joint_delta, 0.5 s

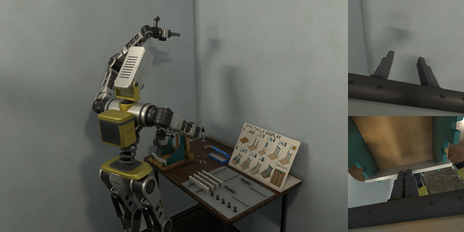R joints 56 9 -88 87 66 -83 101, 335 46 73, -16 7 -99, -39 -92 0, 5. L joints 135 12 -74 60 -105 64 37, 538 -8 848, 90 -39 -17, -39 -92 0, 48. Torso joints 455. Base. Camera -1162 -1115 1018, 78 53 -33, 55 -84 -6

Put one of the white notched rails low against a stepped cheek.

R500497500494504498497522 L500500500500500500499500 B500500500
